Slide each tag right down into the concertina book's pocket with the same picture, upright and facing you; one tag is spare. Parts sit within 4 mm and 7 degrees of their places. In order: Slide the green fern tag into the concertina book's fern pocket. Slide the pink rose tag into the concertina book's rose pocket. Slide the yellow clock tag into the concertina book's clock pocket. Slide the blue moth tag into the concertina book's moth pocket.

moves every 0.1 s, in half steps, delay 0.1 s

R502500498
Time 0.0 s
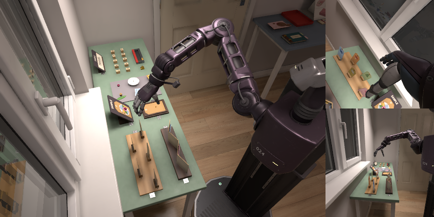C550 R481685409500600500421500439081t513490603i518589604m503590605r489590602l476588586e554627458

B497497496
B489490484
B478481469
B468473454
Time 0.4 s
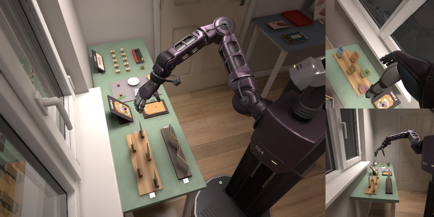C550 R483685419500600501418501443081t513490603i518589604m503590605r489590602l476588586e559627467

R507498511 B460467444
B455463438
B453461435
B455463437
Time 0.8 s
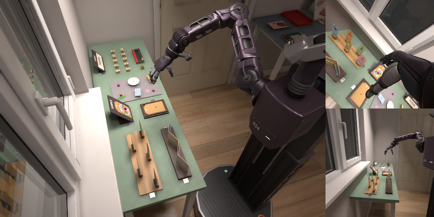C550 R502685467500600500409500459081t513490603i518589604m503590605r489590602l476588586e584627498

B460467443
B467473454
B477481467
B487489482
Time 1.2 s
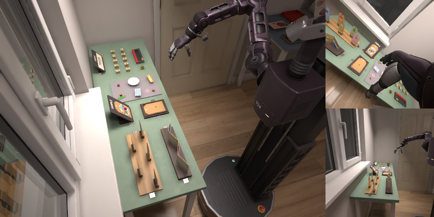C550 R523685500500600499404499472081t513490603i518589604m503590605r489590602l476588586e608627519

hold
hold
hold
hold
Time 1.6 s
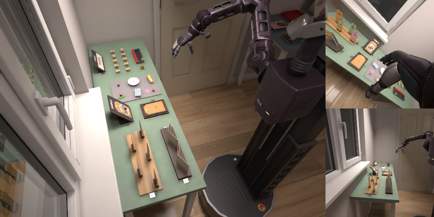C550 R523685501500600500404500473081t513490603i518589604m503590605r489590602l476588586e609627520

hold
hold
hold
hold
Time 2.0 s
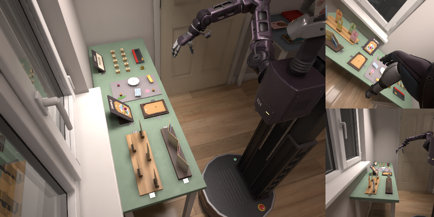C550 R523685502500600500404500473081t513490603i518589604m503590605r489590602l476588586e610627520

hold
Re502524511
Re505546518
Re503554519
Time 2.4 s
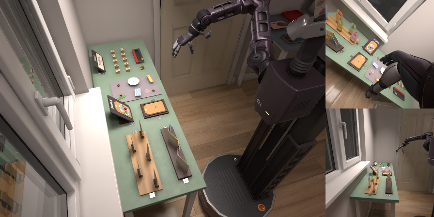C550 R523685502500600500404500473081t513490603i518589604m503590605r489590602l476588586e610632522

Re500558519
Re499558517
Re497556514
Re495550511
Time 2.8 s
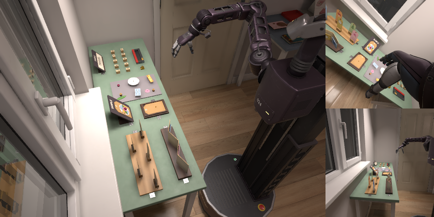C550 R523685502500600500404500473081t513490603i518589604m503590605r489590602l476588586e610643525

Re494548509
Rt500501500i500499500m500499500r500499500l500499500e493546507
R491504487t500512501i500488501m500488500r500488500l500491504e483540507
R478510467t500511501i500486501
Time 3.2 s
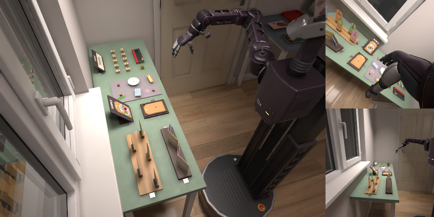C550 R523685501500600500404500473081t513492604i518586605m503587605r489587602l476585587e608653527

R462518442t500514501i500487501m500488500r500489500
R448526421t500512500i500489500m500488500r500489500l501487503
R441528410t500512500i500489500m500488500r500488500l501481502
R438530406t500512500i500490500m500488500r500488500
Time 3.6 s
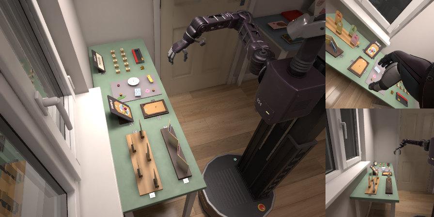C550 R513690487500600500404500473049t513508605i518569606m503571605r490571602l477570592e593654527

R437530405t500511500i500488500m500488500r500488500l500489500
R438530406t500510500i500494500m500489500r500489500
R438530406t500503500i500494500m500495500r500495500
R438530406t500503500m500496500r500496500
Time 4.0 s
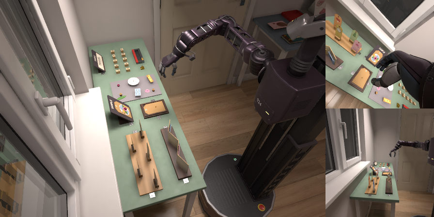C550 R500696468500600500404500473027t513520605i518559606m503558605r490558602l477559592e571659521

R440530405i500497499m500499499
R440530405t501507498i500495499m500497499
R440528408501498502500t500503499i500498499m500499499
R440530408t500501500i500501500m500500501
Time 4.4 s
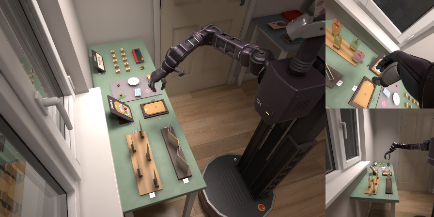C550 R487703449500600500404500473019t513524604i518555605m503556605r490557602l477559592e551665508

R440530408m500501501e428520423
R441530407e436518420
R440528408e441516414
R440528408
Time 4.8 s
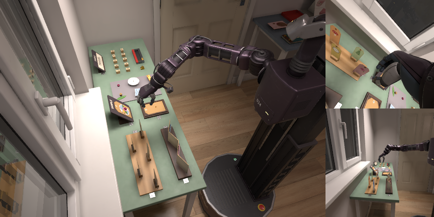C550 R474709429501600500404501472022t513522604i518557605m503557606r490557602l477559592e537670491

R441528410
R441530410
R447540420
R457556435
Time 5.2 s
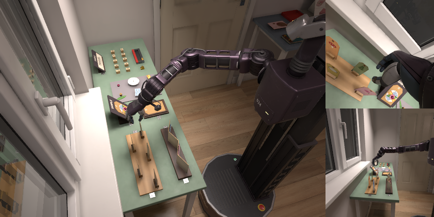C550 R462716411501600500404501472022t513522604i518557605m503557606r490557602l477559592e528673469

R474570460
R489578483
R498572497
R500560500
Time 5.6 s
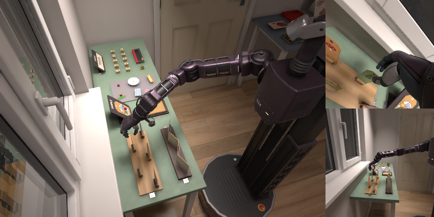C550 R458731405500600500404500472022t513522604i518557605m503557606r490557602l477559592e528681460

R502540499
R502520499
R503504501
R503500501
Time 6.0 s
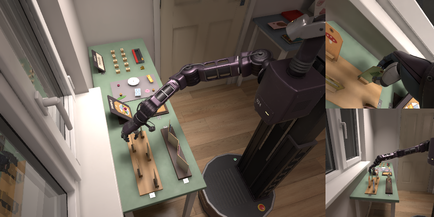C550 R458737405500600500404500472022t513522604i518557605m503557606r490557602l477559592e529683459

hold
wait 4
R503496498
hold
R504498499
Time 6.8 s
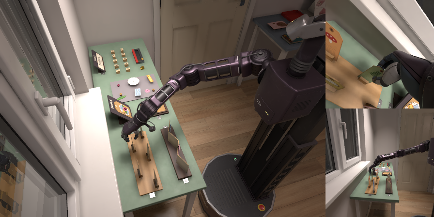C550 R458737405500600500404500472022t513522604i518557605m503557606r490557602l477559592e529683459

hold
hold
Rt500501500i500499500
Rt500507500i501497500m500496500
Ri501496500
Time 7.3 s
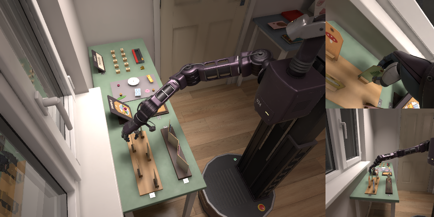C550 R458737406500600500404500472021t513523604i518556605m503557606r490557602l477559592e529683459

Rt500507500i501495500m500496500
Rt501508499i500495499m500495499
Rt501509499i499494499m500495499
Ri499494498m500495498
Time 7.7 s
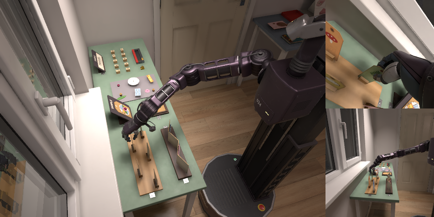C550 R458737406500600500404500472007t513532604i519551605m503551605r490557602l477559592e529683459

Rt501505499i499495499m500495499
Ri500494498m500495498
Rt500504498i500494498
Ri500494497m500495498
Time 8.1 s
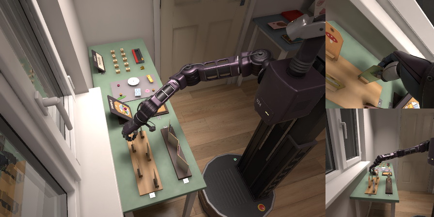C550 R458737405500600500404500472000t514535604i518546604m503546604r490557602l477559592e529683459

Rt499506498i499494498m500495498
Rt500508497i499494497m501495498
Rt500511496m501495497
R503490498t500512495i499494497m501494497
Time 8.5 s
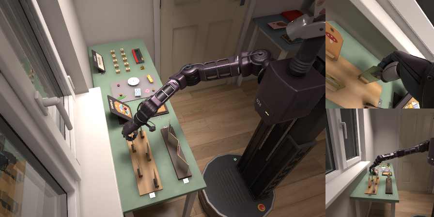C550 R458737405500600500404500472000t513534604i518544603m504544603r490557602l477559592e529683459

R503474498
R502456499
R502442499t499504499i501495499m499497499
R501426497t499507498i501495498m500495498
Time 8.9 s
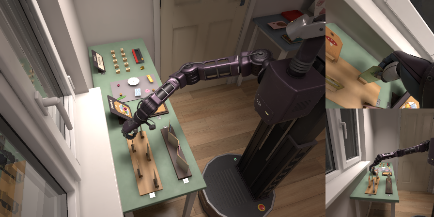C550 R458731405500600500404500472000t513535604i517544603m504544603r490557602l477559592e528680461

R502408499t499509497m500495497
R507394496500498500500t500513495i500494497m500494496
R513390494t500515494i499494497e489442509
R532406486500492500500e495454515
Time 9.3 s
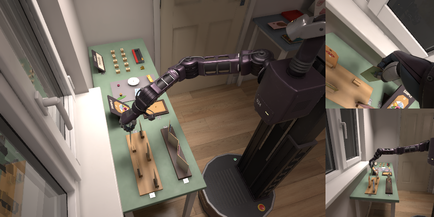C550 R459712405500600500404500472000t513534604i518544603m503543603r490557602l477559592e526671463

R561428476500486500500e500464526
R585454466500480500500e503458534
R599480461499478498500e504464531
R604496458499476498500e505470526
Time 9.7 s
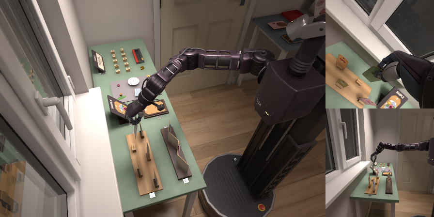C550 R472699400499600500408499462000t513535604i518544603m502543602r489557602l477559592e527663469

R604502458499476498500e503474515
R606502457499476498500e502482511
R606500457499476498500
R606500457499476498500
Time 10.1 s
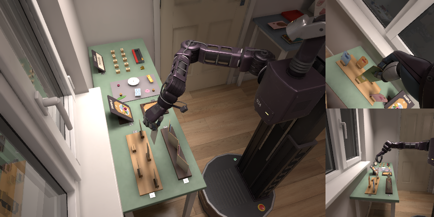C550 R493699392499600499415499447000t513535604i518544603m502543602r489557602l477559592e527659471

R604500458499476498500
R601506457499476498500
R595516459499478498500
R573526469500484500500
